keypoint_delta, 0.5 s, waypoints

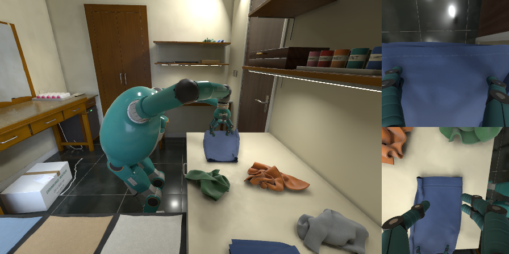R 172 378 899, -1 100 0, -100 -1 -3, 59, tips 0 -39 145, 12 38 147, -12 38 147. L 253 533 1272, 0 100 1, 100 0 -4, 126, tips 0 87 139, 12 -86 141, -12 -87 141. Base. Camera 1347, 0 36 93, 100 -1 0

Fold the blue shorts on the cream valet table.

R500500500505500501496500501t500500500i500501500m500500500 L499502517499500500499500500t500500501i500501500m500501501 B500500500
